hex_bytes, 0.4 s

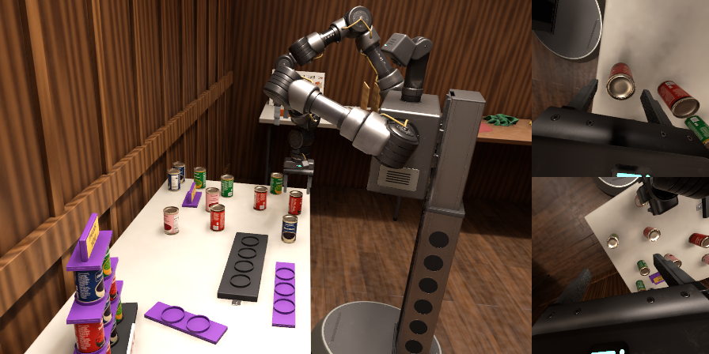R 85 413 1660, 0 100 0, -33 0 -94, 110. L 154 651 1514, 0 100 0, -100 0 7, 76. Base. Camera 750, 2 37 93, 100 -6 0

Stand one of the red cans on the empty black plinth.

8008008008008008000008088029DC8018047C7AC3800800800
